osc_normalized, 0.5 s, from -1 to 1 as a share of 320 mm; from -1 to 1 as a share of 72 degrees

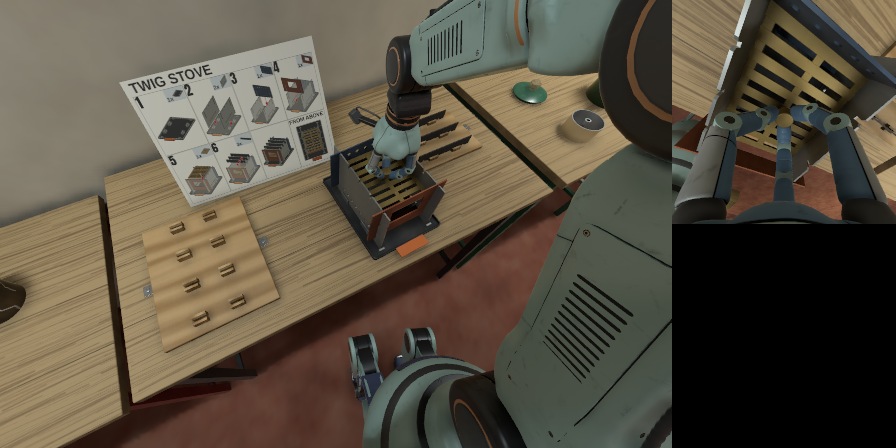R 425 40 121, 3 1 -100, 40 -92 1, 14, tips 0 -15 146, 14 9 146, -12 7 146. Camera 41 202 615, 47 -6 -88, -12 -99 0

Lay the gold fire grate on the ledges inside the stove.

[0.002, -0.002, -0.146, 0.000, 0.000, 0.000, 0.60, 0.000, 0.000, 0.000, 0.000, 0.000, 0.000, 0.003, 0.004, 0.000]
